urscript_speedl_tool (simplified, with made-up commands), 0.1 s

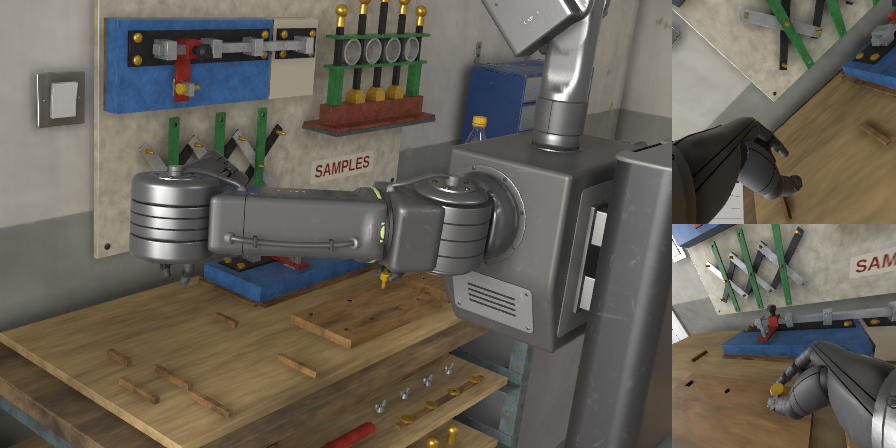R 144 578 1550, -53 61 -58, -75 -2 66, 7, tips 13 23 105, 13 50 106, 5 37 61, -8 34 54, -18 33 49. L -207 501 1265, 0 100 0, 76 0 -65, 16, tips 13 -19 105, 13 -60 106, 5 -36 62, -8 -33 56, -18 -33 50. Base. Camera 636, 3 30 95, 100 -9 0

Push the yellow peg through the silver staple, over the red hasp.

right: speedl(in_tool([0.009, 0.001, -0.012, 0.00, 0.00, 0.00]), a=5)
right: rq_move(255)
right: set_thumb([0.000, 0.000, 0.000])
right: set_index([0.000, 0.000, 0.000])
right: set_middle([0.000, 0.001, -0.012])
right: set_ring([0.000, 0.000, -0.012])
right: set_little([0.010, 0.000, -0.005])
left: speedl(in_tool([0.000, 0.000, 0.000, 0.00, 0.00, 0.00]), a=5)
left: rq_move(205)
left: set_thumb([0.000, 0.000, 0.000])
left: set_index([0.000, 0.000, 0.000])
left: set_middle([0.000, 0.000, 0.000])
left: set_ring([0.000, 0.000, 0.000])
left: set_little([0.000, 0.000, 0.000])
set_base([0.000, 0.000, 0.00])
